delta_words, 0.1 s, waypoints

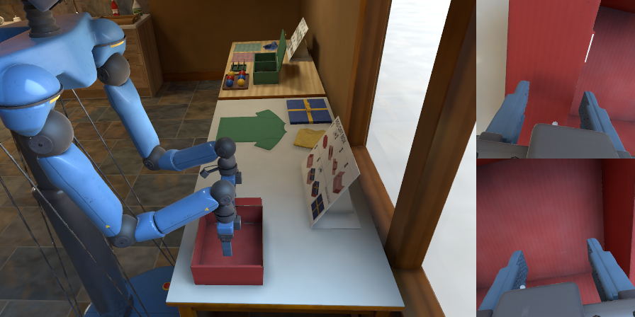R -86 872 776, 0 100 0, -5 0 -100, 70. L -77 851 972, 3 100 -9, -5 -9 -99, 60. Base. Camera 974, -3 56 83, 100 6 0

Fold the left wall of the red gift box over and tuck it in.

R left 1 down 22 near 8 tipaway 0 open 8 L right 1 up 1 away 12 tipnear 7 cw 1 tipright 2 open 15 B500500500
